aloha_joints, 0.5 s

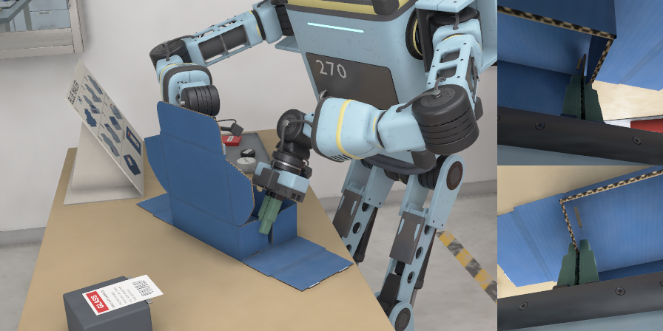R joints 93 28 -87 100 71 -87 73, 470 -101 857, 3 0 -100, 2 100 0, 2. L joints 96 36 -99 116 38 -77 89, 497 131 856, 52 0 -86, 0 100 0, 2. Torso joints 448. Base. Camera 1319 1111 1487, -59 -72 -36, -76 64 -5
[1.672, 0.629, -1.732, 2.019, 0.668, -1.346, 1.559, 0.02, 1.622, 0.494, -1.512, 1.748, 1.240, -1.515, 1.271, 0.02, 0.448, 0.000, 0.000, 0.000]

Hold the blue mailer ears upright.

[1.672, 0.624, -1.733, 1.997, 0.701, -1.327, 1.533, 0.00, 1.610, 0.504, -1.579, 1.801, 1.109, -1.447, 1.320, 0.05, 0.446, 0.000, 0.000, 0.000]
